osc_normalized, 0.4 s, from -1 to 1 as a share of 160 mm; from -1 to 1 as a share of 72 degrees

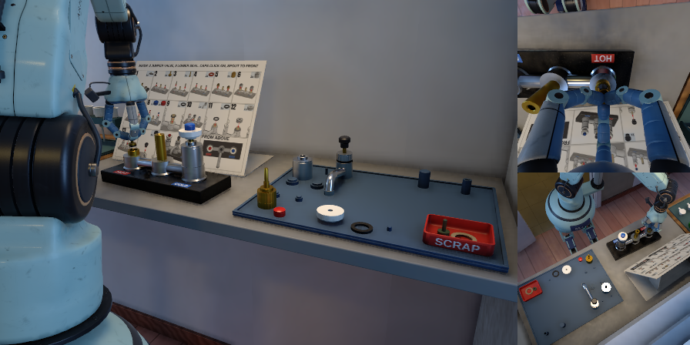R 360 283 99, 0 0 -100, 52 86 0, 2, tips 0 -8 133, 8 4 132, -9 5 132. Base. Camera -257 -404 308, 83 46 -32, 48 -88 -2

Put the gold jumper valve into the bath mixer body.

[0.001, -0.014, -0.071, 0.000, 0.000, 0.000, 1.00, 0.000, 0.000, 0.000, 0.000, 0.000, 0.000, 0.000, 0.000, 0.000, 0.000, 0.000, 0.000]
